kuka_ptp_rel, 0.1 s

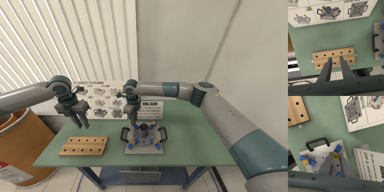R joints 87 8 -90 92 -93 90 -161, 572 68 236, 0 0 -100, 91 -42 0, 26. L joints 84 64 -76 124 92 -98 60, 485 342 296, 0 0 -100, 0 -100 0, 29. Torso joints 708. Base. Head 0 35. Camera 144 2 749, 81 0 -58, 0 -100 0

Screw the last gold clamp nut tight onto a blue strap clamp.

R: PTP_REL {A1 -0.15, A2 0.00, A3 -0.10, A4 -0.03, A5 -0.16, A6 -0.12, A7 -0.02}
R: GRIP(0.3)
